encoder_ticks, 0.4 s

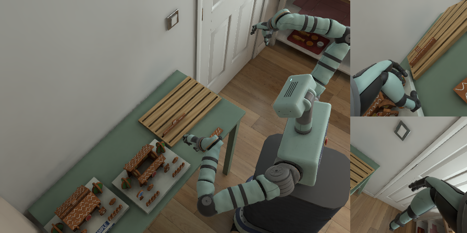R joints 52 144 -17 114 142 -87 74, 379 -411 394, 0 0 -100, 87 -50 0, 81, tips 13 -10 103, 18 89 104, 3 90 105. L joints 74 59 -65 124 57 -88 97, 534 115 89, 23 2 -97, -94 25 -22, 26, tips 13 -13 91, 13 -65 92, 5 -37 62. Torso joints 180. Base. Camera 203 912 1647, 25 -50 -83, -92 -40 -4
2636,3682,1858,3345,3662,1063,2892,81,13,-10,103,18,89,104,3,90,105,2895,2721,1304,3461,2697,1050,3155,26,13,-13,91,13,-65,92,5,-37,62,180,0,0,2048

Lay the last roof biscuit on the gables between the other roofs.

2635,3681,1857,3347,3659,1065,2893,81,13,-10,103,18,89,104,3,90,105,2949,2556,1255,3435,2817,904,3292,26,13,-13,91,13,-65,92,5,-37,62,181,0,0,2048
